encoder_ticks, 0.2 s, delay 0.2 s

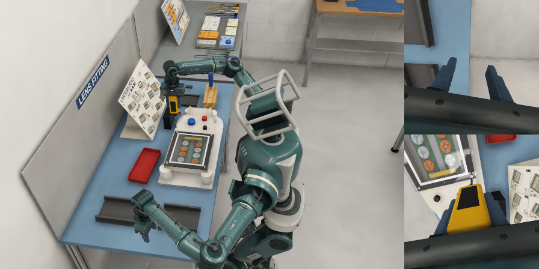R joints 124 32 -110 72 -64 97 -62, 530 -217 287, 1 -1 -100, 99 14 1, 42. L joints 125 78 -115 105 99 -97 23, 399 415 175, 1 -1 -100, 5 100 -1, 50. Torso joints 377. Base. Camera -33 1051 1364, 23 -70 -68, -95 -30 -2
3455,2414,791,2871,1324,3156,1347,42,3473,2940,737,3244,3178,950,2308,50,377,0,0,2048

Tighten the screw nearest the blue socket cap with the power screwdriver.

3444,2423,789,2892,1316,3139,1357,32,3473,2942,737,3245,3177,950,2308,50,377,0,0,2048
